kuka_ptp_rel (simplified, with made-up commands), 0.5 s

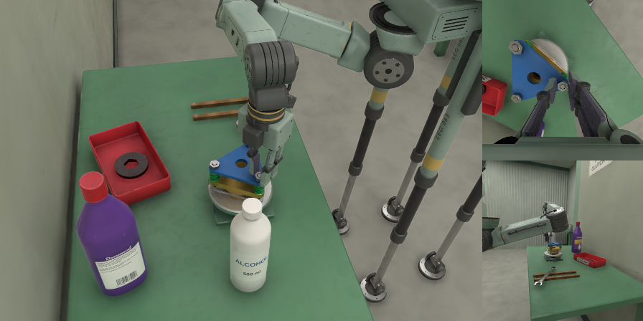R joints 29 105 -70 109 -69 103 -131, 609 206 141, 0 0 -100, -58 82 0, 21. Torso joints 511. Base. Camera 847 765 816, -22 -64 -73, -95 31 2

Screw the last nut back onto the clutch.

PTP_REL {A1 1.48, A2 6.70, A3 -4.58, A4 -0.32, A5 4.46, A6 -6.44, A7 42.70}
GRIP(12.3)
